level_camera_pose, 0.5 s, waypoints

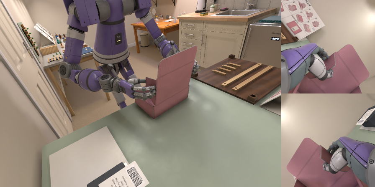R 0 301 511, 99 0 13, 13 0 -99, 44, tips 16 31 122, 21 89 125, 4 91 123, -12 86 122. L 161 299 623, -46 0 -89, -89 0 46, 45, tips 16 -30 122, 21 -90 125, 5 -91 123, -13 -86 121. Base. Camera 1261, -8 56 83, 99 14 0
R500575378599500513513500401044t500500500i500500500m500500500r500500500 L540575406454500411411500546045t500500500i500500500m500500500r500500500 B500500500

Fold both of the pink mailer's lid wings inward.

R500575378599500512512500401019t500508497i500478499m500486501r500497500 L540575406455500411411500545022t501493498i500521499m500512501r500504500
